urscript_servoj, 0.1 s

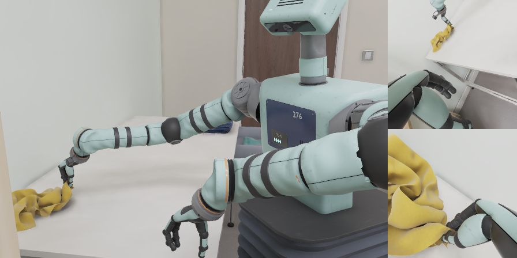R joints 43 51 -18 59 46 -84 85, 595 -545 857, 2 -1 -100, 55 -83 2, 0, tips 12 34 105, 18 40 105, 3 38 105. L joints 93 66 -98 127 69 -40 52, 412 91 935, 0 0 -100, -56 83 0, 49, tips 12 -9 105, 18 -70 105, 3 -70 105. Torso joints 255. Base. Camera 667 692 1359, -39 -88 -25, -91 41 0
servoj([0.7489, 0.8876, -0.3189, 1.0377, 0.8096, -1.4655, 1.4876]) # right
rq_move(255) # right
set_thumb([0.012, 0.034, 0.105]) # right
set_index([0.018, 0.040, 0.105]) # right
set_middle([0.003, 0.038, 0.105]) # right
servoj([1.6232, 1.1512, -1.7130, 2.2160, 1.2103, -0.6932, 0.9040]) # left
rq_move(101) # left
set_thumb([0.012, -0.009, 0.105]) # left
set_index([0.018, -0.070, 0.105]) # left
set_middle([0.003, -0.070, 0.105]) # left
set_torso([0.255])
set_base([0.000, 0.000, 0.0000])

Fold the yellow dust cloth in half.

servoj([0.7193, 0.9473, -0.3038, 1.1961, 0.8761, -1.5533, 1.5263]) # right
set_thumb([0.019, 0.074, 0.077]) # right
set_index([0.013, 0.014, 0.087]) # right
set_middle([0.005, 0.024, 0.095]) # right
set_thumb([0.013, -0.008, 0.105]) # left
set_base([0.000, 0.000, -0.0002])
